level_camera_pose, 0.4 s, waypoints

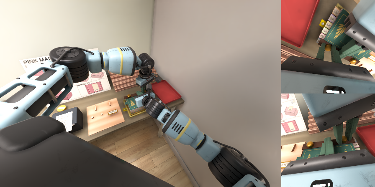R -15 443 424, -40 36 84, 90 -2 44, 0. L 27 443 447, 1 100 3, -73 2 -68, 21. Base. Head 22 47. Camera 516, 0 73 69, 100 0 0
R496611356460536584590498544000 L507611362501600503427502432021 B500500500 E500500

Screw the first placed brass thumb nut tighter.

R498619357462544582590498543000 L505617362499600500409499458000 E499500
